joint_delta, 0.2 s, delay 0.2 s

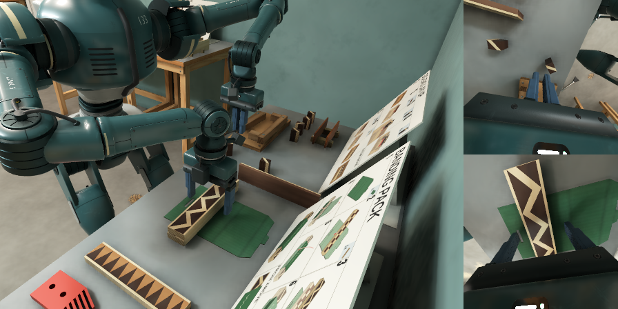R joints 78 19 -88 91 -101 88 -28, 458 -31 29, 1 0 -100, 99 17 1, 92. L joints 118 51 -124 128 -82 71 -9, 351 196 94, 0 0 -100, -99 -17 0, 10. Torso joints 384. Base. Camera 824 -413 500, -53 65 -54, 75 66 6

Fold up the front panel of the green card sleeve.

R500500500500500500500518 L500500500500500500500490 B500500500
